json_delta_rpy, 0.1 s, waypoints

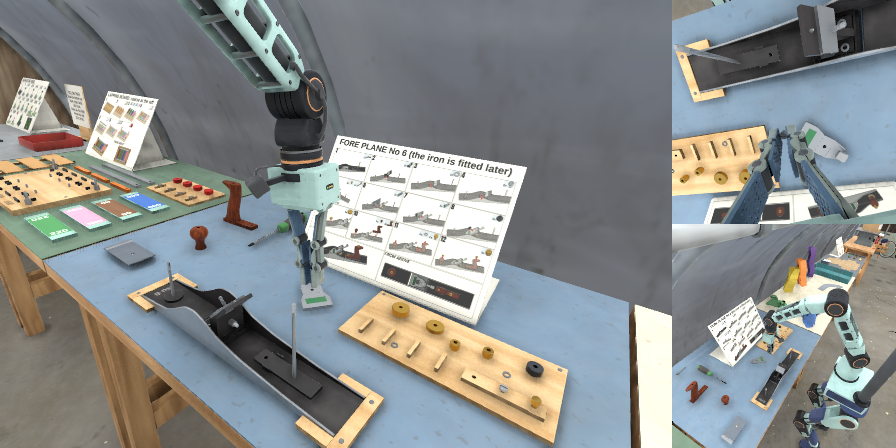R 502 75 101, 0 -13 -99, -6 99 -13, 9. Base. Camera 100 -257 423, 74 53 -41, 60 -80 4

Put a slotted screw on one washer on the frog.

{"arm": {"position": {"x": -54.5, "y": 86.5, "z": -0.1}, "rotation": {"roll": -2.3, "pitch": -0.1, "yaw": -2.4}, "grip": 0.00}, "base": {"forward": 0.1, "left": 0.3, "turn_left": 0.0}}
